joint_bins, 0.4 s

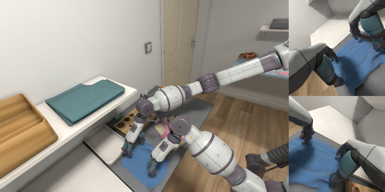R joints 81 5 -62 55 63 -55 -20, 864 162 52, -1 0 -100, 52 86 -1, 80, tips 21 9 154, 30 109 155, 6 111 155. L joints 42 13 -20 105 -16 -105 64, 706 227 53, -1 -1 -100, -60 -80 1, 82, tips 22 -8 153, 30 -109 154, 6 -111 154. Torso joints 483. Base. Camera 624 604 755, 27 -78 -57, -96 -27 -9

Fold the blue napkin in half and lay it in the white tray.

132 118 132 106 148 123 85 157 128 132 128 128 126 128 128 124 128 130 126 131 123 124 125 134 144 128 124 128 128 131 128 128 130 128 128 128 128 128
